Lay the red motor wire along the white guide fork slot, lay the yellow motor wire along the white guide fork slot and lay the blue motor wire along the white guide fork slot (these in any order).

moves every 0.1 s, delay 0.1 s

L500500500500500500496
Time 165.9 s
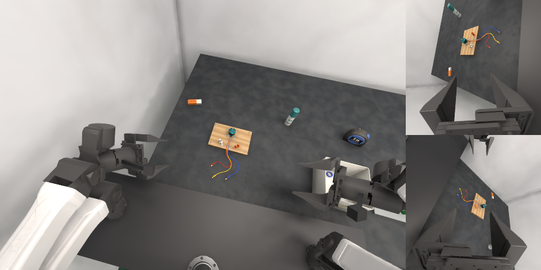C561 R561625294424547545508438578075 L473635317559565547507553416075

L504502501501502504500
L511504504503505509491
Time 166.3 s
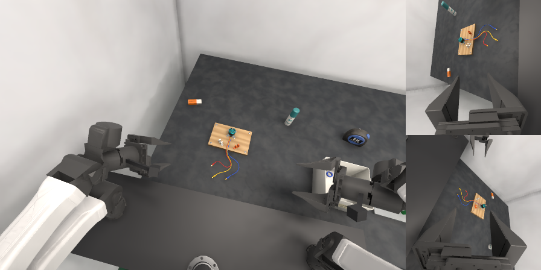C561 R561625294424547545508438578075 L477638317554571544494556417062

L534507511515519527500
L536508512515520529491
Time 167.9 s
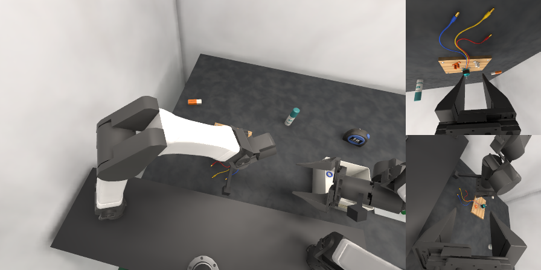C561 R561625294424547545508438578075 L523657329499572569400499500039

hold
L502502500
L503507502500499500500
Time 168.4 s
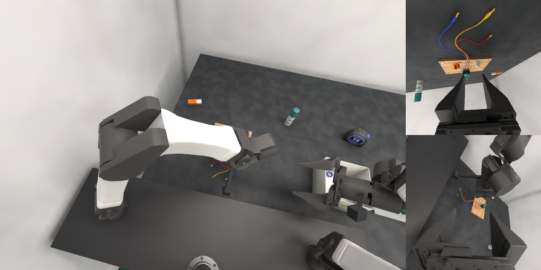C561 R561625294424547545508438578075 L523658329499572569400498500039

L510530507497496495500
L506534507497496496500
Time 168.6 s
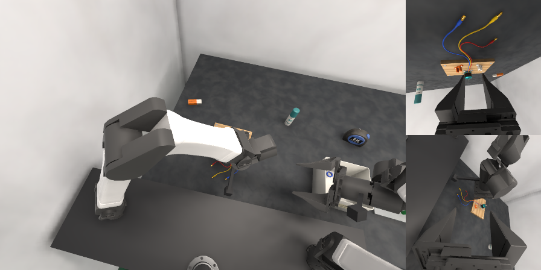C561 R561625294424547545508438578075 L526663330500573568400502498039

L502531504498497496500
L499526501498498498500
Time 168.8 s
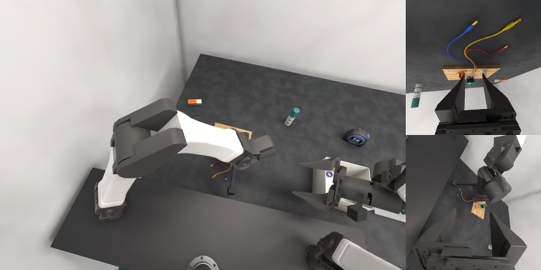C561 R561625294424547545508438578075 L528669332501574567400505495039

L497521500498498499500
L497517500
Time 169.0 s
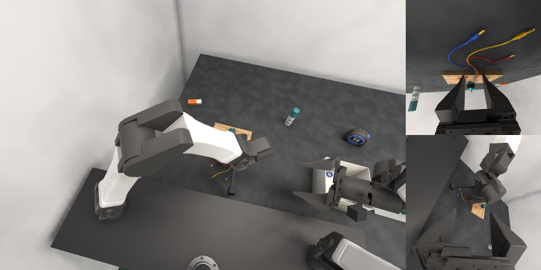C561 R561625294424547545508438578075 L528671332502574567400507495039

L496514500
L497511500
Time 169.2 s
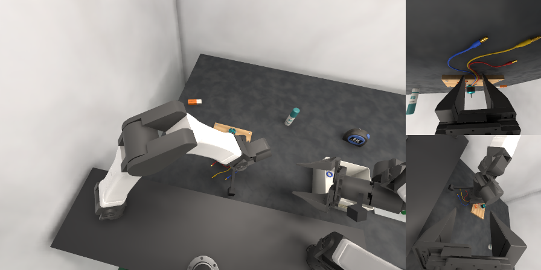C561 R561625294424547545508438578075 L528674332502574567401508494039

hold
L496509500499500501470
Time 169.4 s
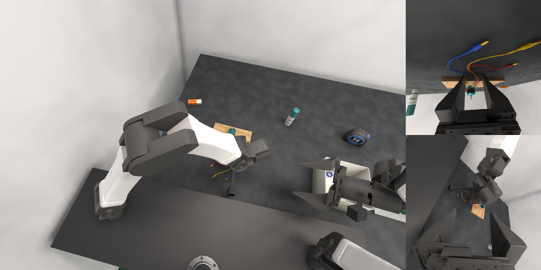C561 R561625294424547545508438578075 L528674332502574567401508494039

hold
L497509500
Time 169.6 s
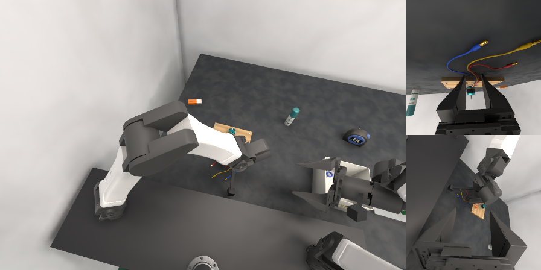C560 R561625294424547545508438578075 L528674332502574567400508494013

hold
hold
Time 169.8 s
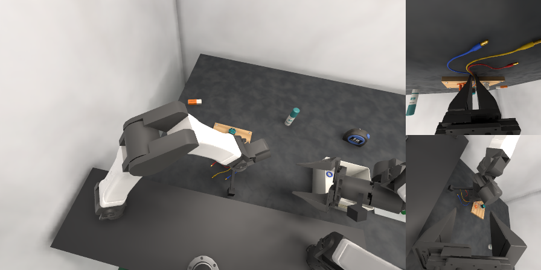C561 R561625294424547545508438578075 L528674332502574567400508494008

hold
L496509499499499501497
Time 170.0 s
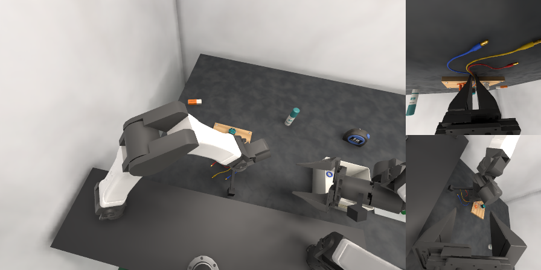C561 R561625294424547545508438578075 L528674332502574567400508494008

hold
hold
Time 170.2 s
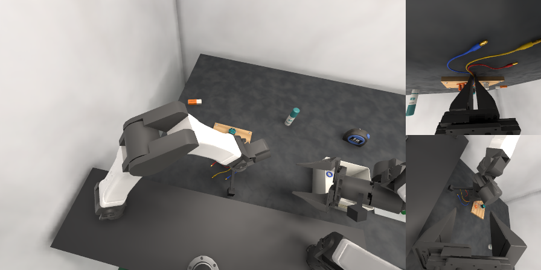C560 R561625294424547545508438578075 L528674332502574567400508494002

hold
L498502500499502500500
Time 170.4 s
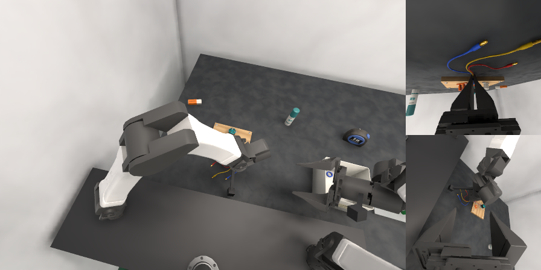C560 R561625294424547545508438578075 L528674332502574567400508494002

L501489502500508499500
L500478504501514499500
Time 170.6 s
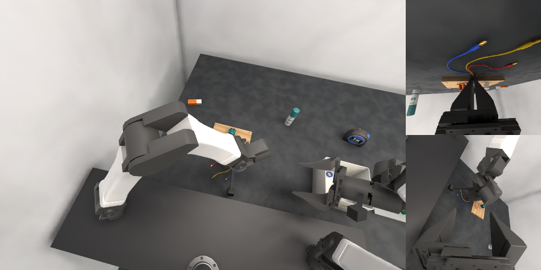C561 R561625294424547545508438578075 L528674332504574567400507498002

L498471506502520498500
L496471508502522498500
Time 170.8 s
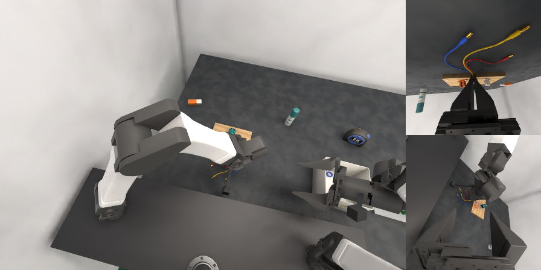C561 R561625294424547545508438578075 L527669333512574566401506511002

L494475510502524498500
L493482510501524499500
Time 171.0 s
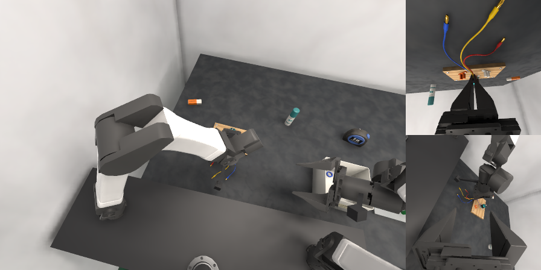C561 R561625294424547545508438578075 L526664335524573565404507527002

L491488509501524500500
L491490508501525500500
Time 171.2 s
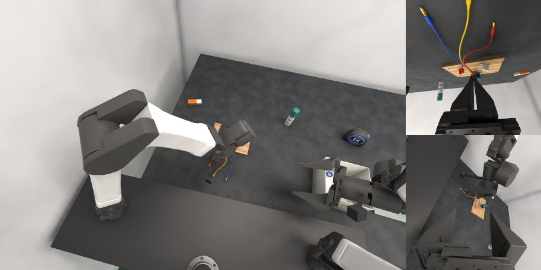C561 R561625294424547545508438578075 L524663337533573560410506542002

L491491508501525500500
L492492508501524499500
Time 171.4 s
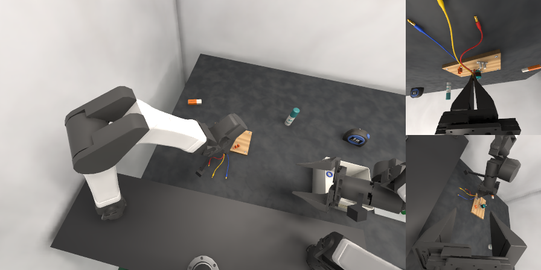C561 R561625294424547545508438578075 L522662339542573554418505557002

L492494507501524499500
L492496508501524500500
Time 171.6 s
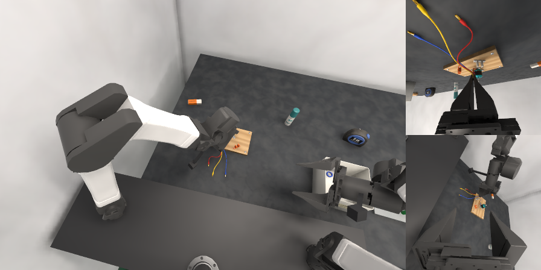C561 R561625294424547545508438578075 L521661340549573548426505567002

L492499509501524500500
L492501509501521500500
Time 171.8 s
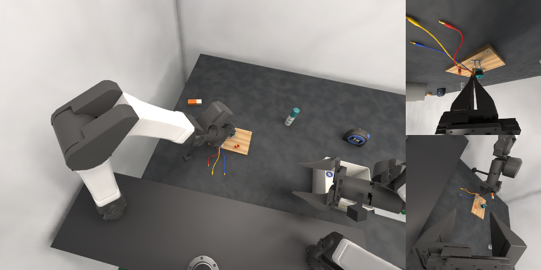C561 R561625294424547545508438578075 L519662341556573540438504578002

L493504507500517501500
L494505504500512502500
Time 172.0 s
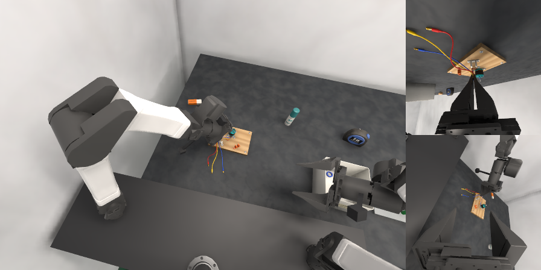C561 R561625294424547545508438578075 L518662343561573531452504588002

hold
hold
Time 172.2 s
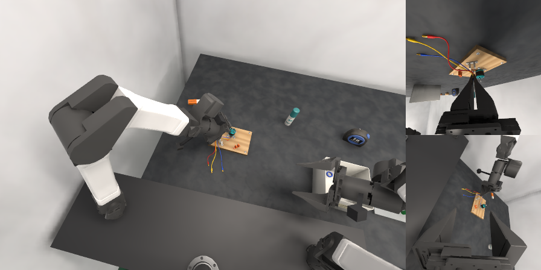C561 R561625294424547545508438578075 L517662343562573528456503590002

hold
hold
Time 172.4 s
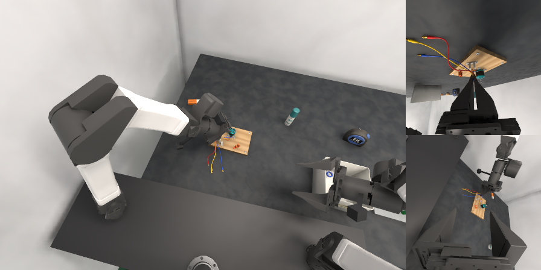C561 R561625294424547545508438578075 L517662343562573528456503590002

L499503501
L495506500498497500500
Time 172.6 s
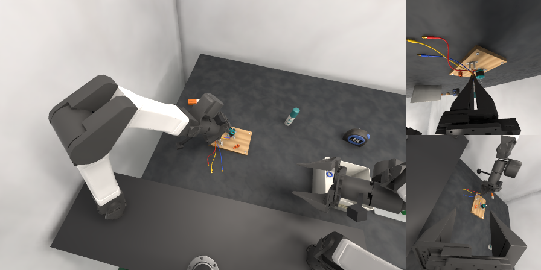C561 R561625294424547545508438578075 L517663343562573528456503590002

L492510498497495500500
L490515496497495502500
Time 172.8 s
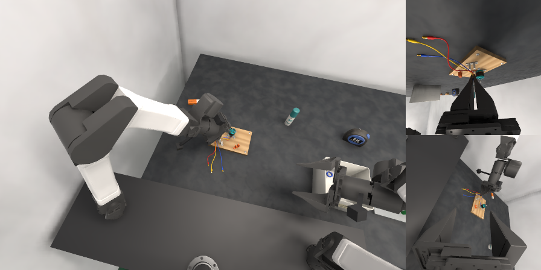C561 R561625294424547545508438578075 L516664343562573529453504588002

L490518494497496504500
L492518494496498505500
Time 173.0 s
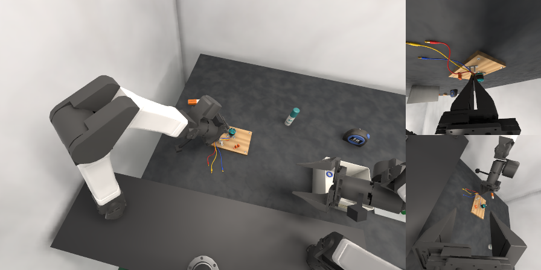C561 R561625294424547545508438578075 L515665343561574529452505587002

L494517494496499507500
L496516495496498508500
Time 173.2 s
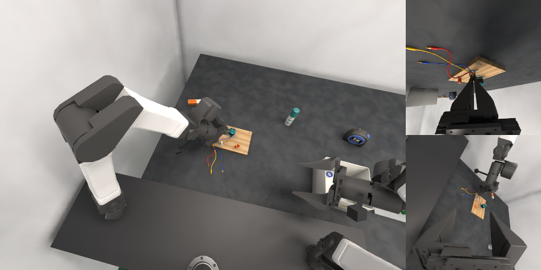C561 R561625294424547545508438578075 L514669342558577528451505587002

L497514496496497507500
L498512496496498506500
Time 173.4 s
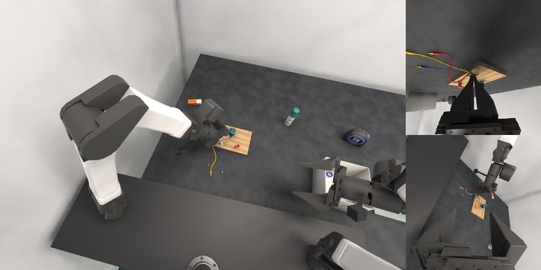C561 R561625294424547545508438578075 L514671341554579528449505586002

L498510497
hold
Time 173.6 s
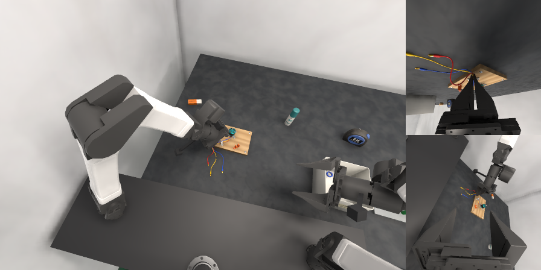C561 R561625294424547545508438578075 L514672341553581527449505586002

hold
hold
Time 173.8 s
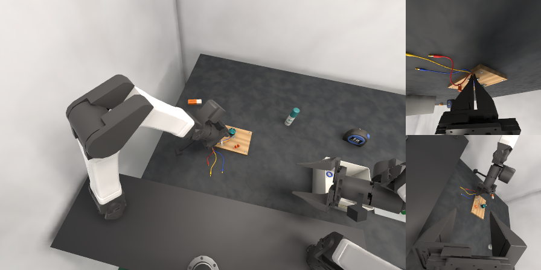C561 R561625294424547545508438578075 L514672341553581527449505586002

hold
hold
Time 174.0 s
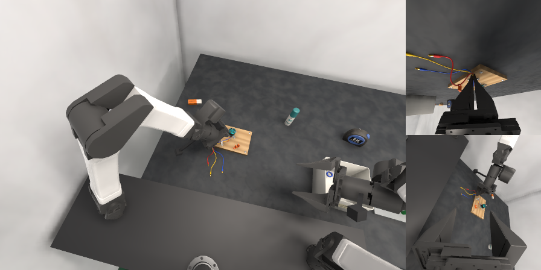C561 R561625294424547545508438578075 L514672341553581527449505586002

hold
hold
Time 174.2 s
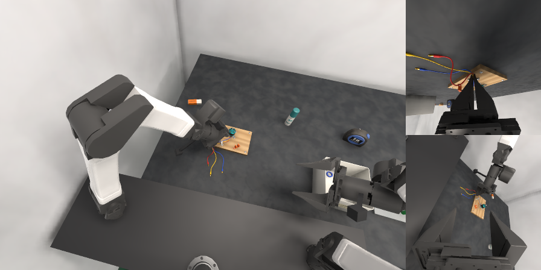C561 R561625294424547545508438578075 L514672341553581527449505586002

L499505498499500502514
L499503498500499501500
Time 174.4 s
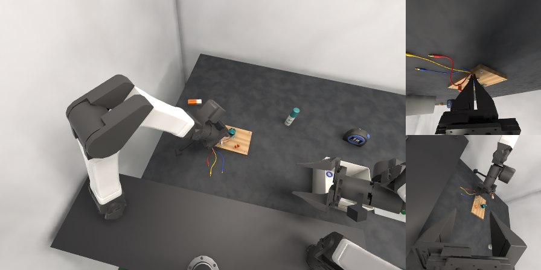C561 R561625294424547545508438578075 L514672341553581527449505586010

L499500499
L500497499500500500500
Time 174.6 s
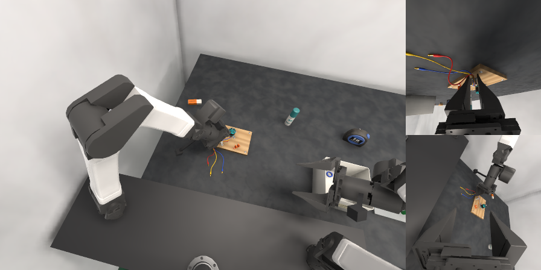C561 R561625294424547545508438578075 L514671341552581528448505585016

L500490500501500499500
L499482500
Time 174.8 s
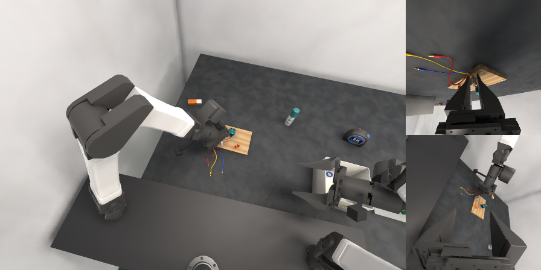C561 R561625294424547545508438578075 L514671341552581527448505585016

L495473498502501498500
L490467495502502497500
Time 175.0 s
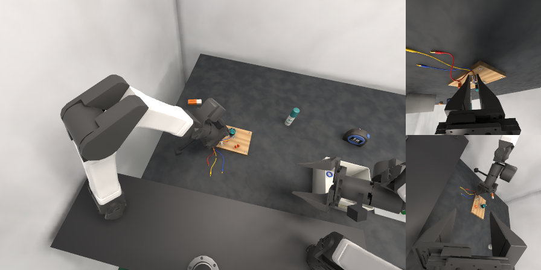C561 R561625294424547545508438578075 L513667341553580528448504585016

L484459492503502494500
L479456490504502492500
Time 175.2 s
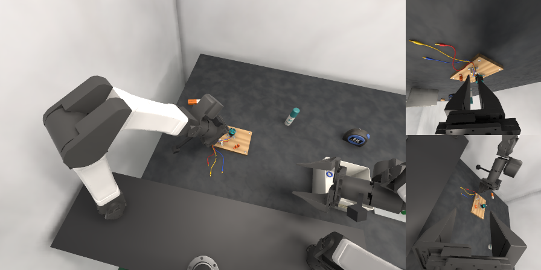C561 R561625294424547545508438578075 L511658340557577529450504586016

L479459489504502492500
L481466488503502493540
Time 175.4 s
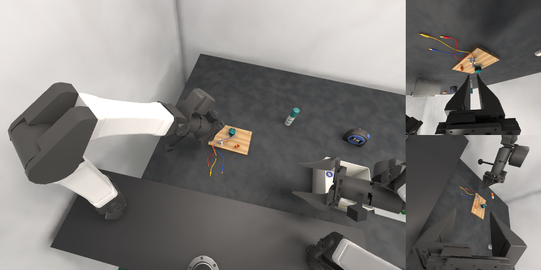C561 R561625294424547545508438578075 L507649338562572531451504587016

L485477490502502495540
L489487493501501498540
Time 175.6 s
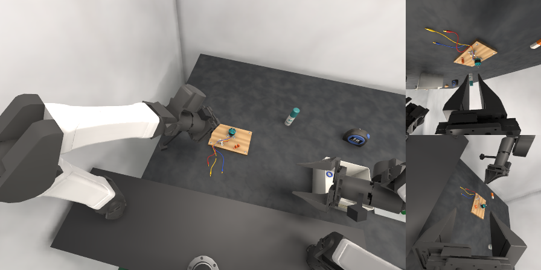C561 R561625294424547545508438578075 L505644337565569532452505588042

L493495496500501499533
hold
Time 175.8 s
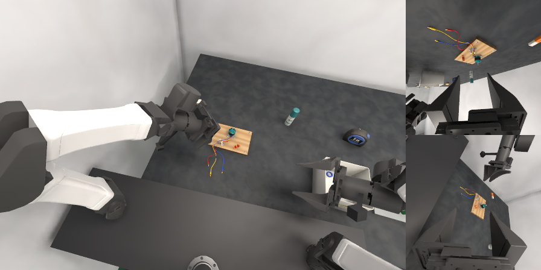C561 R561625294424547545508438578075 L504643336566568532452504588071

hold
hold
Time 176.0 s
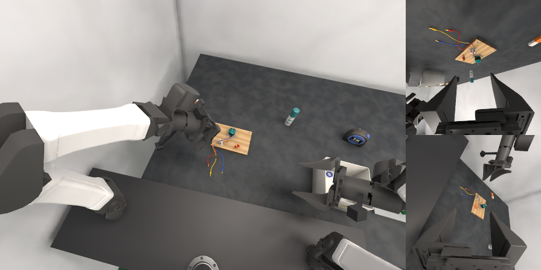C561 R561625294424547545508438578075 L503643336566568532452505588075

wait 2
L505507501498499503487
L513515505496499507460
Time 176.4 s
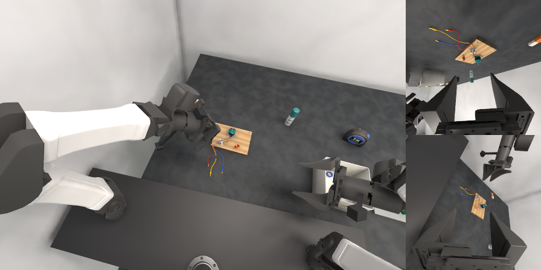C561 R561625294424547545508438578075 L504643336566568532453505588073

L524526512493498512464
L533532516492498515479
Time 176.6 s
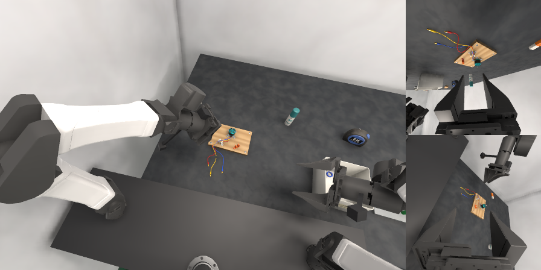C561 R561625294424547545508438578075 L506647338561573530451505587030

L535536517492498516500
L532537514492499516500
